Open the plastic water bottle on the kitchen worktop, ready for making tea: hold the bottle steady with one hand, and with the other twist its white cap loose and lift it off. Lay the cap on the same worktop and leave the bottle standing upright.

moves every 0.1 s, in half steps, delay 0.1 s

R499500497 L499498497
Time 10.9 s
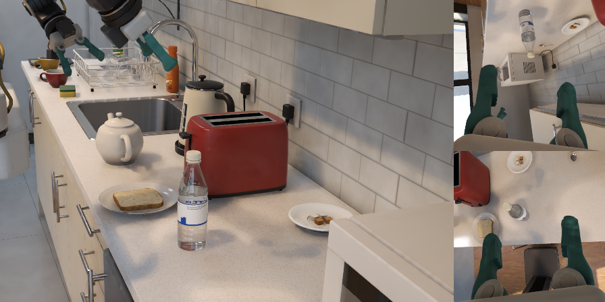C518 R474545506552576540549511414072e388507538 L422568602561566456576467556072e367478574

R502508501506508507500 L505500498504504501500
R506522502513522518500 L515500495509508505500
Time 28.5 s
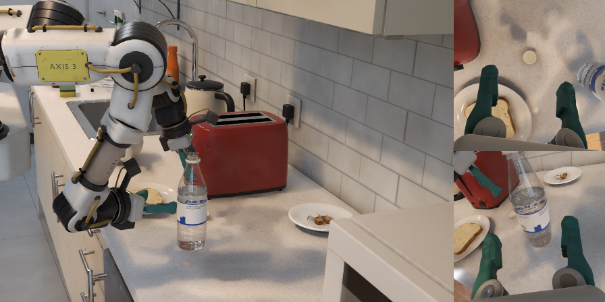C518 R471623535567521571573500431072e466540485 L486625586537593506488511401070e423537531

hold
hold
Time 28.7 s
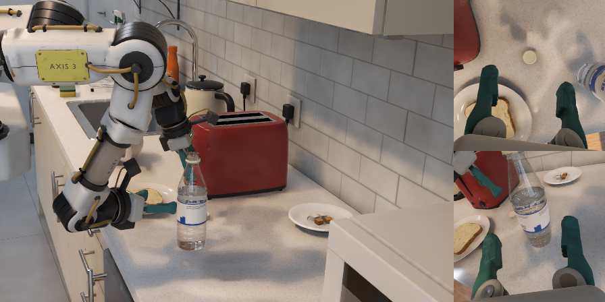C518 R471623535567521571573500431072e466540485 L486625586537593506488511401070e423537531

hold
hold
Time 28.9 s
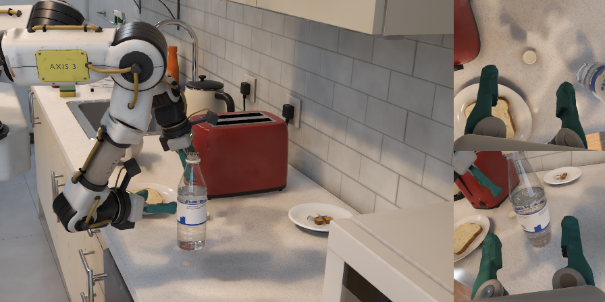C518 R471623535567521571573500431072e466540485 L486625586537593506488511401070e423537531

done
